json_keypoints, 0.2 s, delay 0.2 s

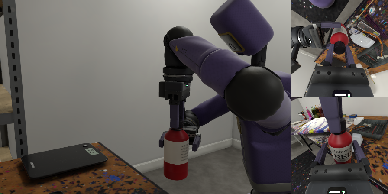R 278 208 118, 9 100 0, 100 -9 0, 68. L 281 215 178, 0 0 -100, 22 98 0, 28. Camera 236 789 338, 20 -96 -18, -98 -20 0
{"right": {"points": [267.2, 88.6, 118.2, 234.5, 212.1, 118.1, 321.6, 204.2, 118.2]}, "left": {"points": [281.3, 214.8, 297.6, 286.8, 238.7, 177.7, 276.0, 191.5, 177.6]}}

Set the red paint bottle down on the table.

{"right": {"points": [262.0, 32.6, 118.1, 228.9, 156.0, 118.0, 316.5, 148.2, 118.1]}, "left": {"points": [339.7, 212.6, 295.3, 341.9, 232.2, 175.4, 336.5, 193.8, 175.3]}}
